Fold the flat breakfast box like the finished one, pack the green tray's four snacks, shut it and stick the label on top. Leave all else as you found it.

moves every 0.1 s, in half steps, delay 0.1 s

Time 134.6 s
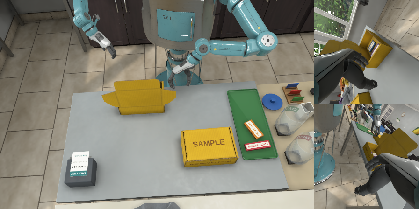C558 R420760499506600506573500432070t515505625i521589625m504589625e390697579 L521760439503591459599502513058t515490625i522417626m504417625e616715463

L596468461500490500500
L595466457500490500500
L595466457500490500500
L595466457502488500500
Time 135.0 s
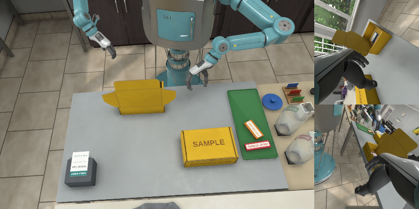C558 R420760500506600506573500432070t515505625i521589625m504589625e390697579 L542753431506591459598502520058t515490625i522417626m504417625e632705473

L595466457502488500500
L594468455500488498500
L594474453500490498500
L592482446500490500500
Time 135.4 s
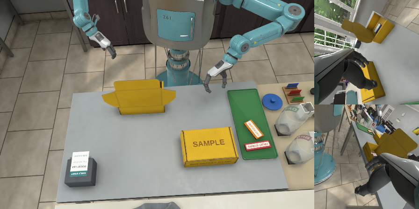C558 R420760500506600506573500432070t515505625i521589625m504589625e390697579 L559748423509591460596502527058t515490625i522417626m504417625e639699482

L591494440500488500500
L588502436500488500500
L587506434500490498500
L587506434500490498500
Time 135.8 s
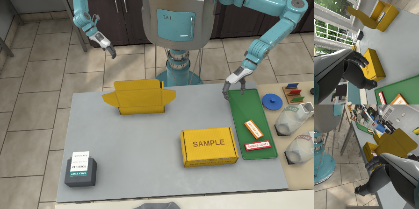C558 R420760499506600506573500432070t515505625i521589625m504589625e390697579 L578746411512592461594502534058t515490625i522417626m504417625e643695488

L587504434500488500500
L587504434500488500500
L585504435500490498500
L568504449500492498500
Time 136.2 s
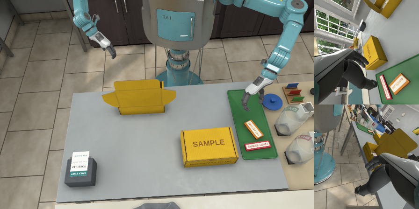C558 R420760500506600506573500432070t515505625i521589625m504589625e390697579 L599747395515592463591502542058t515490625i522417626m504417625e642696486

L533502474
L509500494
hold
hold
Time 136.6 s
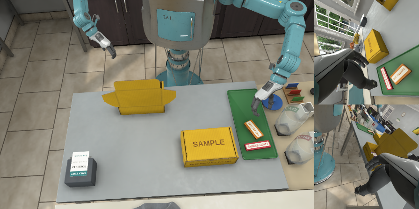C558 R420760500506600506573500432070t515505625i521589625m504589625e390697579 L604748392516592463590502544058t515490625i522417626m504417625e641697485

L500534498e500498500
L500564498e494510493
L501578496e492520492
L501580498e492520492
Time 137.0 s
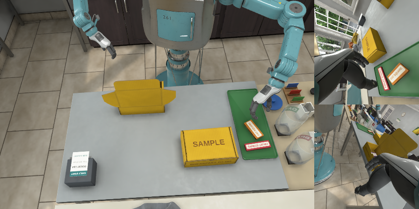C558 R420760499506600506573500432070t515505625i521589625m504589625e390697579 L604758392516592463590501544058t515490625i521417626m504417625e640699484

L500580498e489526488
L499578496e487526489
L500578498e484530485
L500576498
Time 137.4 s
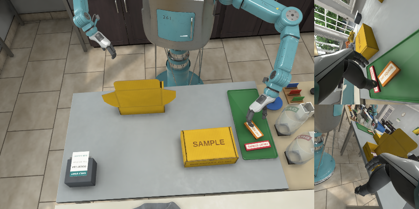C558 R420760500506600506573500432070t515505625i521589625m504589625e390697580 L604775391516591463590502544058t515490625i521417626m504417625e638705481

L501572498
L501562498
L500550498
L500538500
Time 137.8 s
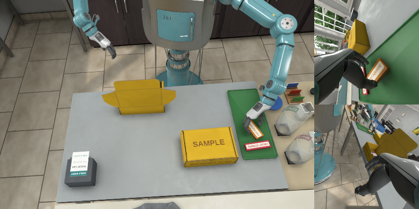C558 R420760499506600506573500432070t515505625i521589625m504589625e390698580 L604788391516592463590501544058t515490625i521417626m504417625e634712478

L500520500
hold
L500500500
Lt501497500i500503500m500503500
Lt501495500i500505500m500505500
Lt500495500m500505500
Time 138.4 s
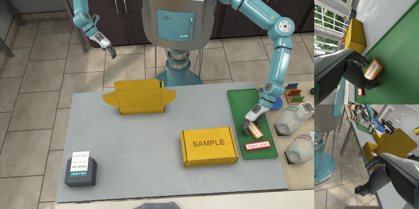C558 R420760499506600506573500432070t515505625i521589625m504589625e390698580 L604791391517591463590501544057t515490625i521417626m504417625e633713478

Lt500495500i500505500m500505500
Lt500496500i500505500m500505500
Lt500496500i500505500m500505500
Lt500496500i500506500m500505500
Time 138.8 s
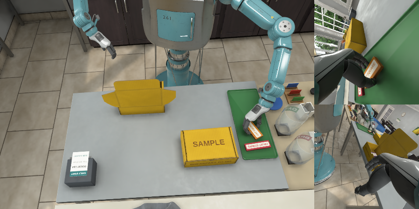C558 R420760499506600506573500432070t515505625i521589625m504589625e390698580 L604791391517591463590501544044t515484625i521424626m504425625e633713478

Lt500501500i500501500m500505500
Lt500498500i500502500m500501500
Lt500493499i499503499
Lt501488498i499506499m500501499
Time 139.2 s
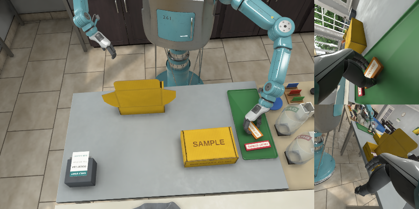C558 R420760499506600506573500432070t515505625i521589625m504589625e390698580 L604791391517591463590502544042t515484625i522426626m504428626e633713478

Lt501488498i500507499m500503499
L500496500t501488498i500509498m500505498
L500476500t500489498m500505499
L500450500
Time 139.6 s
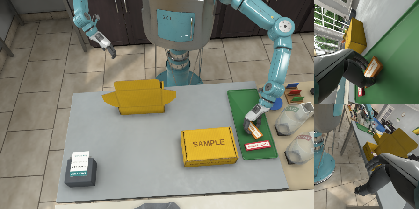C558 R420760499506600506574500432070t515505625i521589625m504589625e390698580 L604790391517591463590502544039t515481624i521427626m504428625e633713478

L500424500m501501500
L500408500
L500400500
L500398500
